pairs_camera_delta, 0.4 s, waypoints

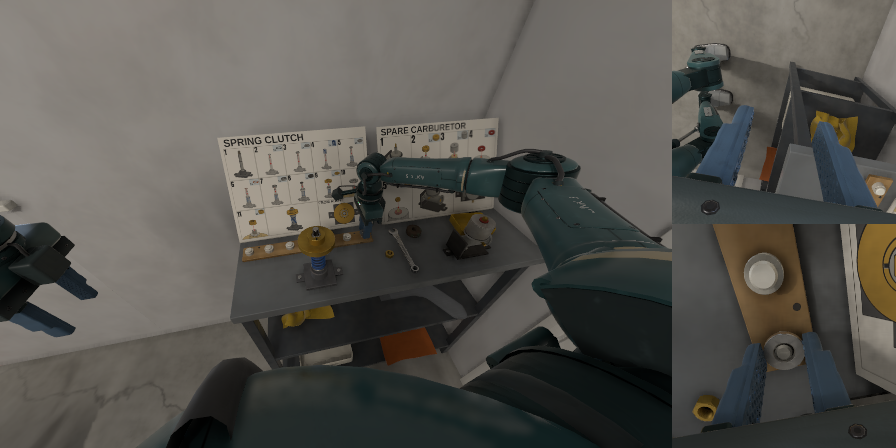R 87 19 680, -1 73 68, -21 -67 71, 29. L -381 124 324, 0 74 67, -20 -66 72, 46. Base. Camera 506, 0 -74 -68

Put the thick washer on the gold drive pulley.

R: position x=-2 y=-17 z=-18 grip=-14 | base forward=+0 left=+0 turn_left=+0.0
